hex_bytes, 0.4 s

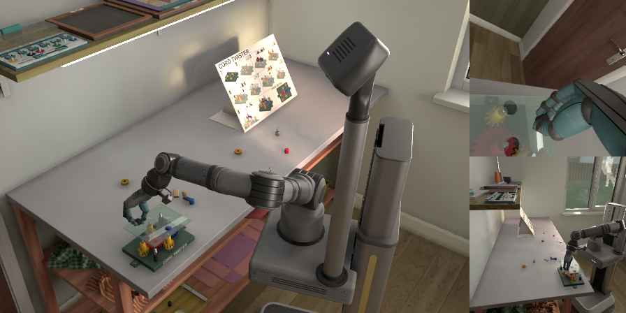R -284 1004 1124, 0 100 0, -99 0 -12, 7, tips 13 28 104, 20 45 105, 6 49 105. Base. Camera 1110, 0 57 82, 100 0 0

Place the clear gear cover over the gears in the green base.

8088248AB8CB787855FFF800800800800800800800800800800800800
